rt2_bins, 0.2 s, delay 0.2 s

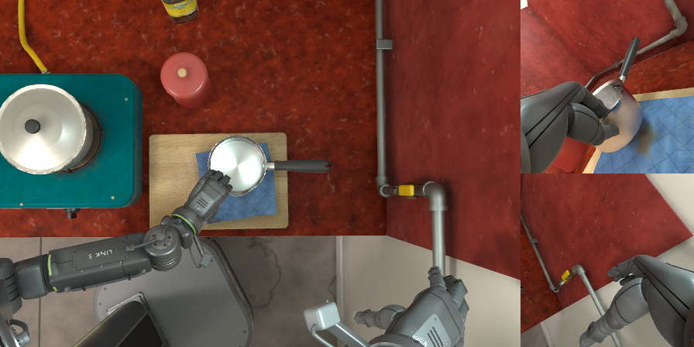R 514 55 1197, 0 0 -100, 100 0 0, 81, tips 13 -10 103, 18 89 104, 3 90 105, -11 90 102, -24 88 86. L 372 272 737, 35 13 -93, -85 -38 -37, 0, tips 13 -32 104, 17 -44 106, 4 -43 105, -11 -46 101, -23 -54 91. Camera 424 236 1700, 3 3 -100, 88 -47 1

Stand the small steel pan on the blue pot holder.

0 128 128 128 128 128 128 0 128 128 128 128 128 128 128 128 128 128 128 128 128 128 128 124 126 119 128 128 128 255 128 128 128 128 128 128 128 128 128 128 128 128 128 128 128
